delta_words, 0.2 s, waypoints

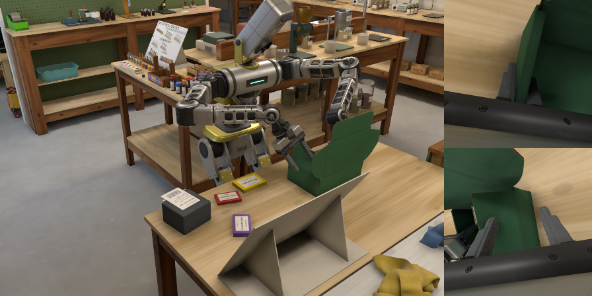R 278 709 1276, 56 82 -14, -74 42 -52, 63. L 492 820 1424, 25 90 -35, -82 0 -57, 9. Base. Camera 842, 0 46 89, 100 1 0

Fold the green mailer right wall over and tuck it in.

R right 21 down 14 away 15 tipaway 0 open 10 L down 5 tipright 1 close 2 B500500500
